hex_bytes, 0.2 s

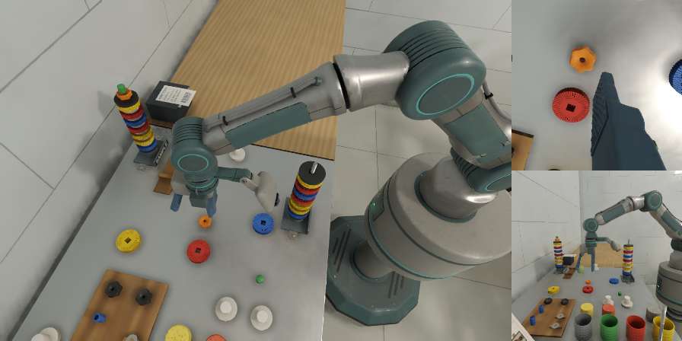R -90 620 294, 1 100 -1, 99 -1 -13, 72. Camera 714, 3 83 55, 100 -4 0

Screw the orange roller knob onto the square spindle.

7FD7FF8977FF81D7F8337
